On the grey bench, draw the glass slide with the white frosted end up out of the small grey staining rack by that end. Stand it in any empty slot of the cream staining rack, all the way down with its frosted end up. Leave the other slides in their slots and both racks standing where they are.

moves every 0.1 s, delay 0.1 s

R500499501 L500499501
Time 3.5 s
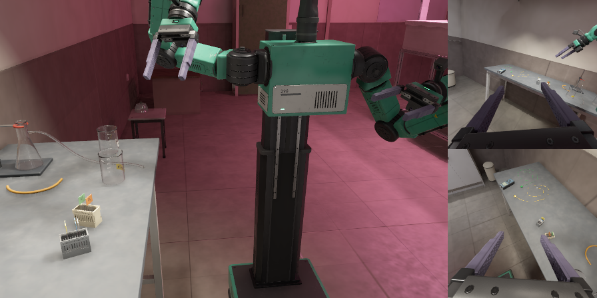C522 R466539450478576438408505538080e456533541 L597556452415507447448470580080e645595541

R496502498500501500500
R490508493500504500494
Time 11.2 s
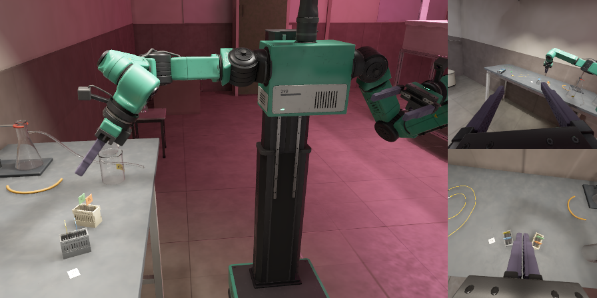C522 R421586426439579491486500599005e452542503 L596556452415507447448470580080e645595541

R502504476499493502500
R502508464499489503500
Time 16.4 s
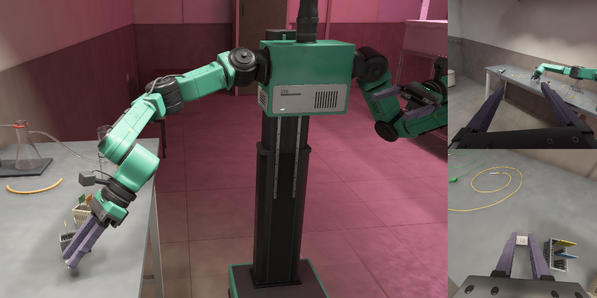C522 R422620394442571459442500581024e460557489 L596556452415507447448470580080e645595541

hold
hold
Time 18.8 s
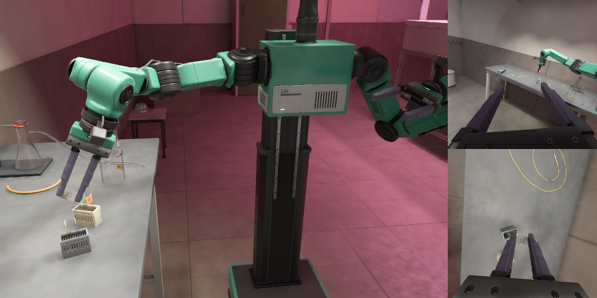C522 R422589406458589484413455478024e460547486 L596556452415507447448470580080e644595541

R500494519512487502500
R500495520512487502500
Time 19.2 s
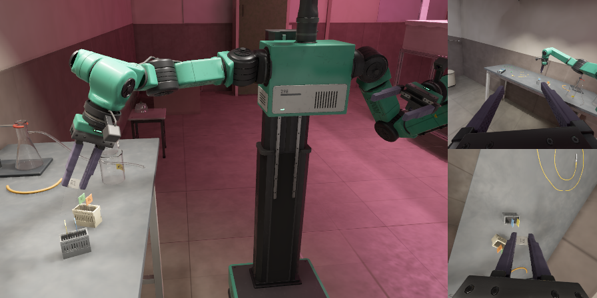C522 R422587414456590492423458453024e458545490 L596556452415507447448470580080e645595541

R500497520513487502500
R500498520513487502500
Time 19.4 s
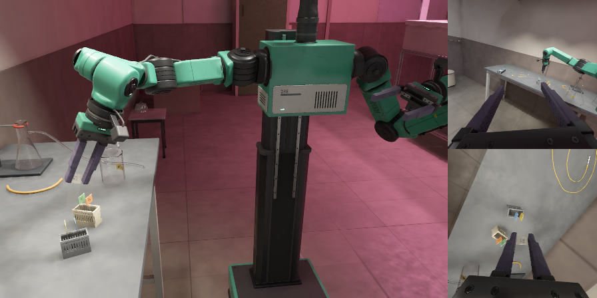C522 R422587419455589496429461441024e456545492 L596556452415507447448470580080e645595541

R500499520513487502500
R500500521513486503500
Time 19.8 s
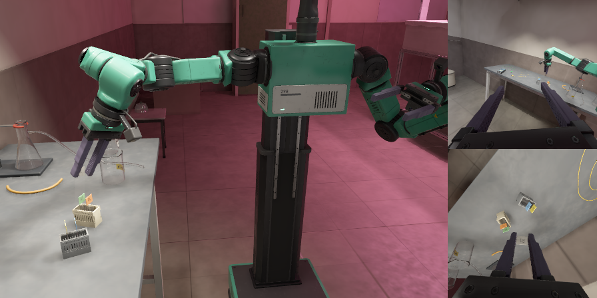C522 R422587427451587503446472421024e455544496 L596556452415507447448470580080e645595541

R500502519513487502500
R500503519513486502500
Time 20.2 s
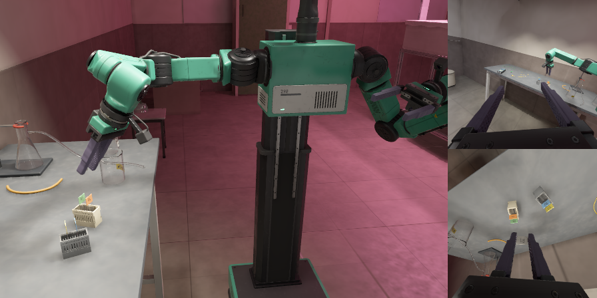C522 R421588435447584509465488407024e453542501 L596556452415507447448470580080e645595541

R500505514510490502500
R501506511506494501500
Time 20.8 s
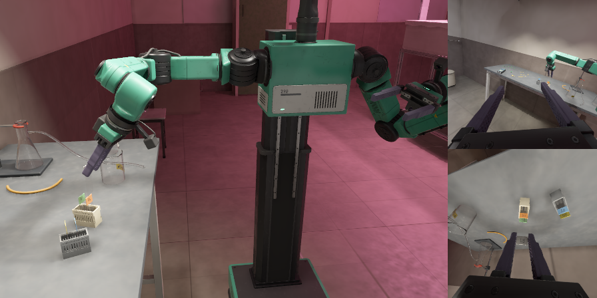C522 R421592441443581513477500403024e452541505 L596556452415507447448470580080e645595541

hold
R501499501
R500504501499500499500
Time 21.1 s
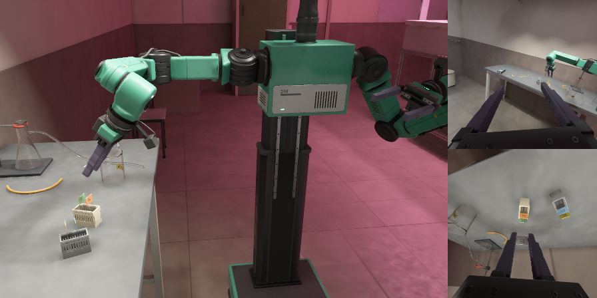C522 R421592441443581513477500403024e452541505 L596556452415507447448470580080e645595541

R499510501499500498500
R498516501500500498500
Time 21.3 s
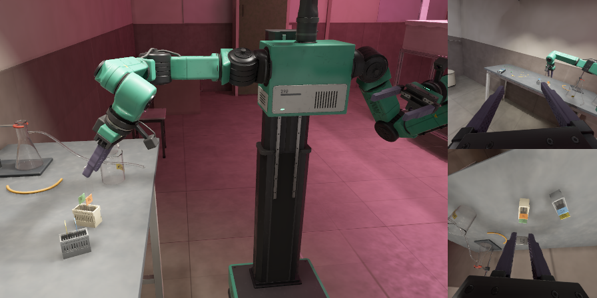C522 R421593440444582512477499403024e452541505 L596556452415507447448470580080e645595541

R500519500
R501516500
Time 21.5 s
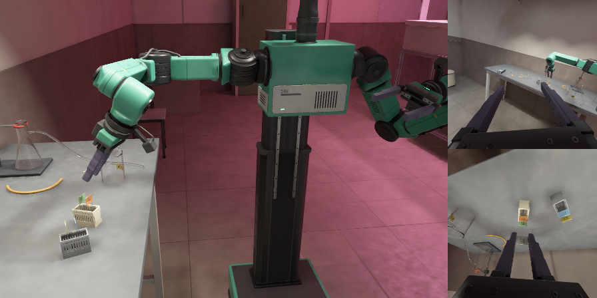C522 R420596441445583513477500403024e452542505 L596556452415507447448470580080e645595541

R500510501
R500504502
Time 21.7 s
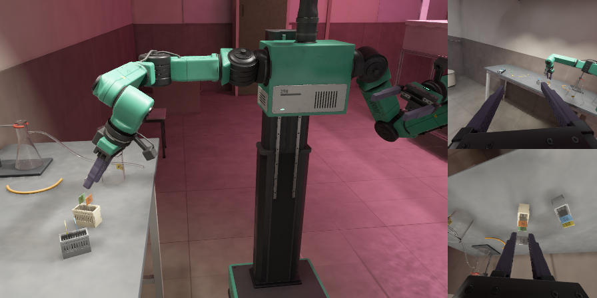C522 R420601440445583513477500403024e452542504 L596556452415507447448470580080e645595541

hold
hold
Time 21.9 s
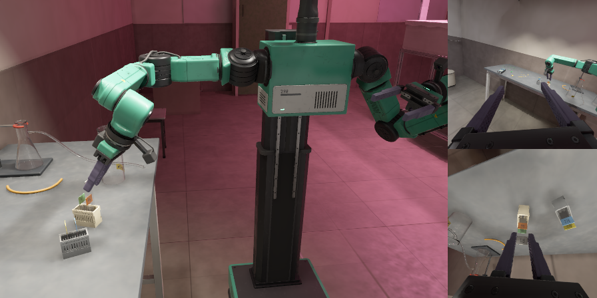C522 R420602440445583513477500403024e452542504 L596556452415507447448470580080e645595541

hold
R501501500
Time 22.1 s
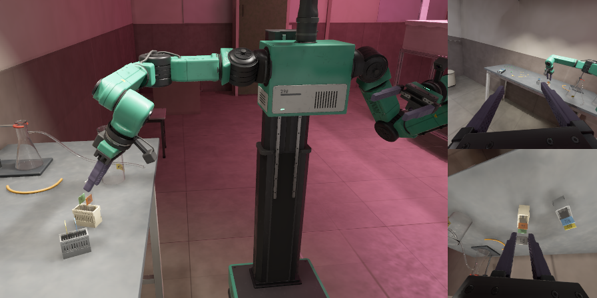C522 R420602440445583513477500403024e452542505 L596556452415507447448470580080e645595541

R501503500
R501505501500499501500
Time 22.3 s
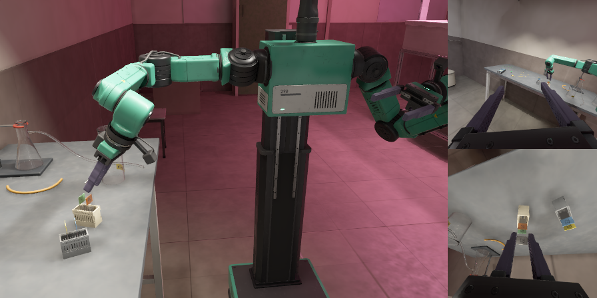C522 R420602440445583512477500403024e452542504 L596556452415507447448470580080e645595541

R501505501
R501507501
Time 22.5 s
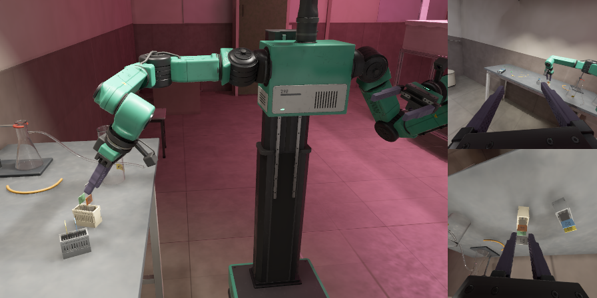C522 R420604440445582512478500402024e452543504 L596556452415507447448470580080e645595541

R501509501
R501511501
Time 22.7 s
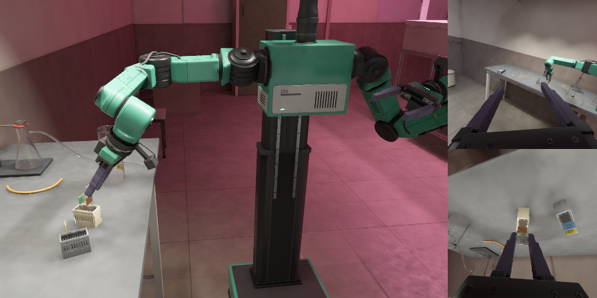C522 R420606440445582512478500402024e452543504 L596556452415507447448470580080e645595541

R501512501
R501511501
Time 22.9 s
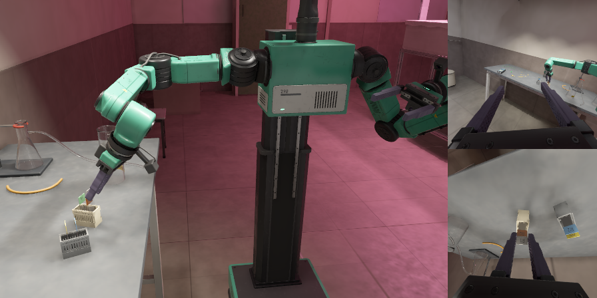C522 R420609440445582512478500402024e452543504 L596556452415507447448470580080e645595541

R501509501
R500506501
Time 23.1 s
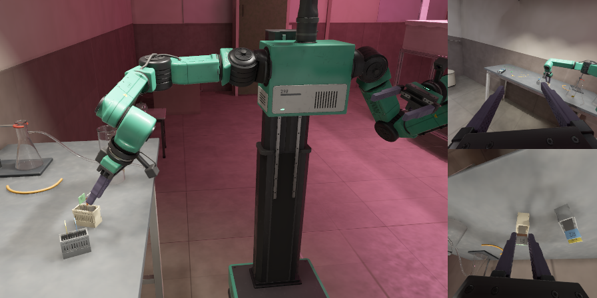C522 R420611440445582512478500402024e452544503 L596556452415507447448470580080e645595541

R500504501
hold
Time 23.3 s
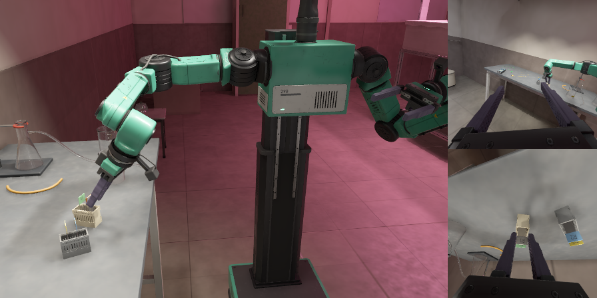C522 R420613440445582512478500402024e453544503 L596556452415507447448470580080e645595541

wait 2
R501499501500500500516
hold
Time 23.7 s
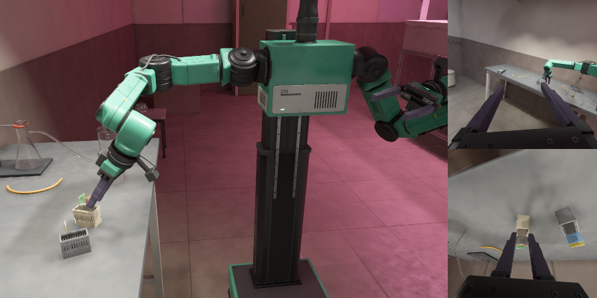C522 R420613440445582512478500402024e453544503 L596556452415507447448470580080e645595541

hold
hold
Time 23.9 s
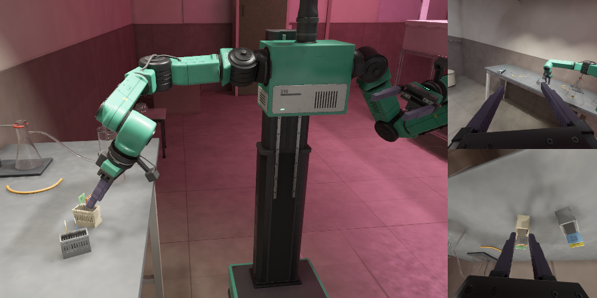C522 R420613440445582512478500402040e453544503 L596556452415507447448470580080e645595541

R501495501500500500503
R501488501
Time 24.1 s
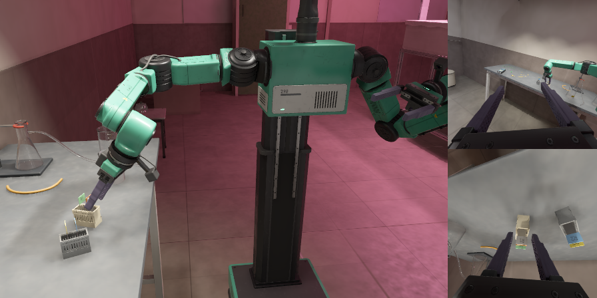C522 R420613440445582512478500402040e453544503 L596556452415507447448470580080e645595541

R502476501500499500523
R503464500499496500500
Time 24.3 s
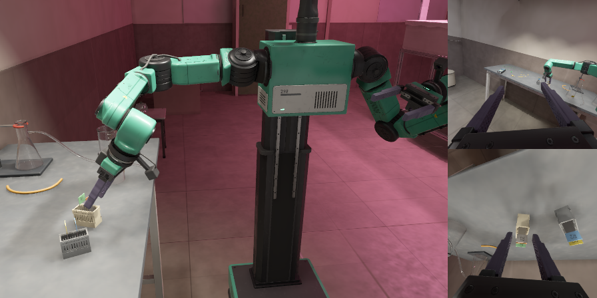C522 R420610440445582512478500402058e452543504 L596556452415507447448470580080e645595541

R506459499500493500514
R507461499500491501500
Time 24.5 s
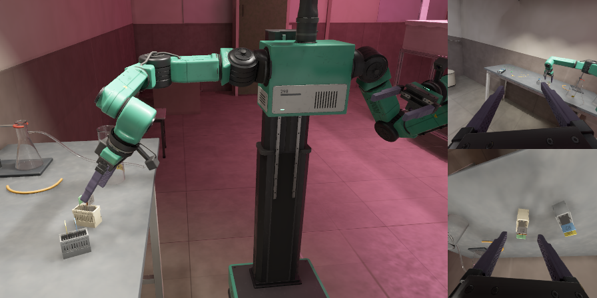C522 R421604440444583510481499402066e452542505 L596556452415507447448470580080e645595541

R507469499500492501500
R506479499500494500500
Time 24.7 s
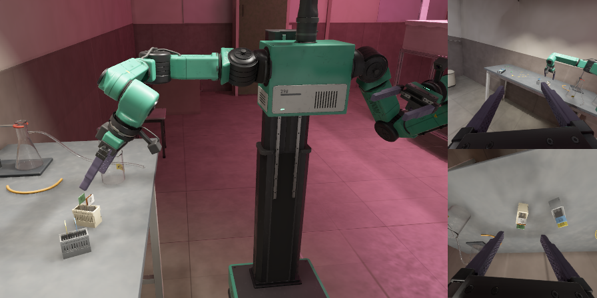C522 R422595439443582506488499401080e452540508 L596556452415507447448470580080e645595541

R503489499
hold
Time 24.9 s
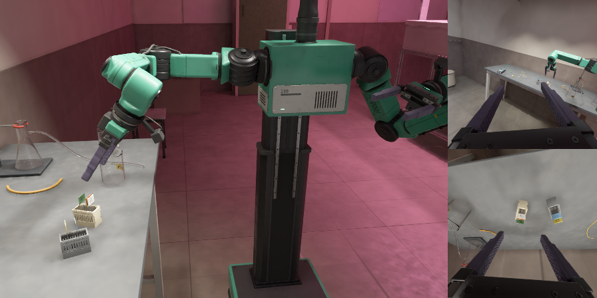C522 R424590439443582503493499400080e451539509 L596556452415507447448470580080e645595541

R501499501
R501499501
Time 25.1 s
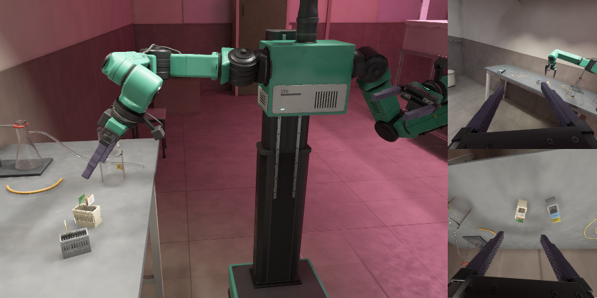C522 R424589439443582503493499400080e451539509 L596556452415507447448470580080e645595541

hold
hold
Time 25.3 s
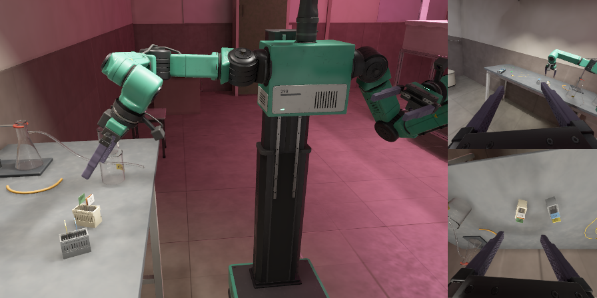C522 R424589439443582503493499400080e451539509 L596556452415507447448470580080e645595541

hold
hold
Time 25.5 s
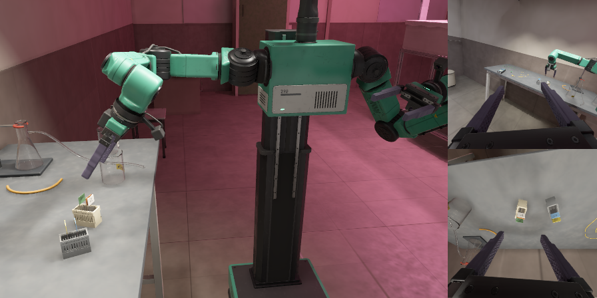C522 R424589439443582503493499400080e451539509 L596556452415507447448470580080e645595541

hold
hold
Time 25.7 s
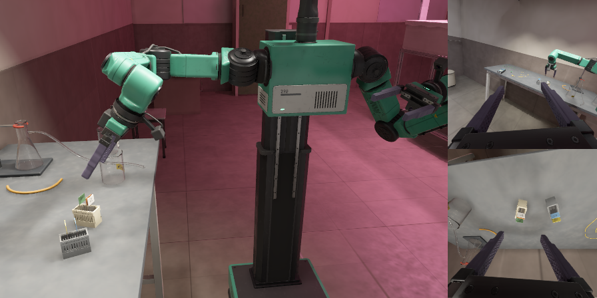C522 R424589439443582503493499400080e451539509 L596556452415507447448470580080e645595541

hold
hold
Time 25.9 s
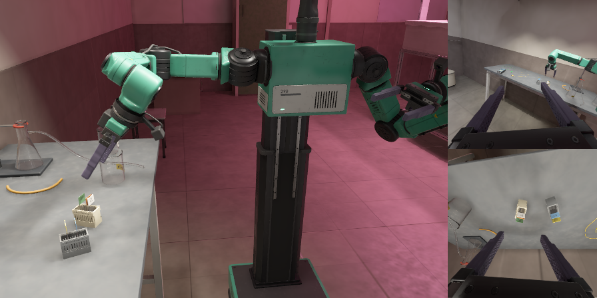C522 R424589439443582503493499400080e451539509 L596556452415507447448470580080e645595541

done
